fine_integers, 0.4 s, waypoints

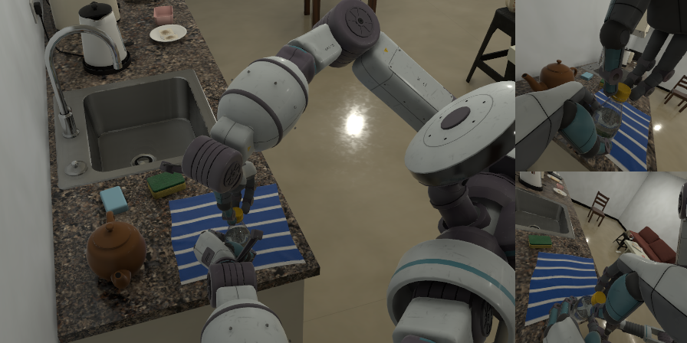R 564 167 222, 0 1 -100, 7 -100 -1, 22, tips 21 35 153, 34 78 154, 9 77 154. L 569 173 108, -4 -74 -67, -100 6 0, 50, tips 21 -22 153, 30 -93 155, 6 -92 155. Camera 76 917 1085, 38 -66 -65, -88 -47 -4
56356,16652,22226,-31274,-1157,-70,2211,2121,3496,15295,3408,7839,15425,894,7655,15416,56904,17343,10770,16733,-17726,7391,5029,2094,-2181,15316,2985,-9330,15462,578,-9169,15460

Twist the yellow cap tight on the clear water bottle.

56288,16776,22290,-29545,10568,32,585,2417,6212,14398,3189,6441,14952,804,6361,14843,56889,17349,10764,16746,-17722,7390,3563,2164,-4386,14913,2974,-8346,15325,610,-8039,15147
